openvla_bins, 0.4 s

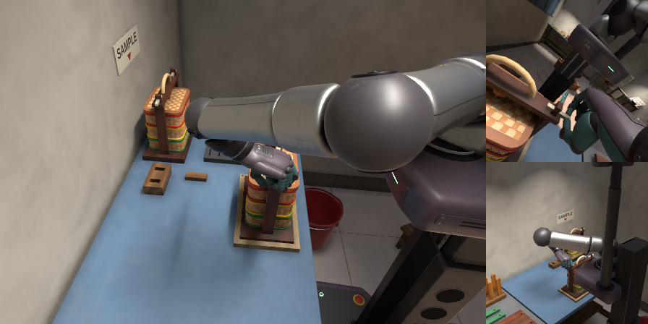R 78 61 717, 18 78 60, 98 -8 -18, 0, tips 18 38 105, 19 55 108, 7 44 64, -9 41 58, -20 38 54. Base. Camera 717, 6 -77 -63

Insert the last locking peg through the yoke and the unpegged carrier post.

128 125 132 128 128 128 0 128 128 128 128 128 128 128 128 128 128 128 128 128 128 128 128 128 128
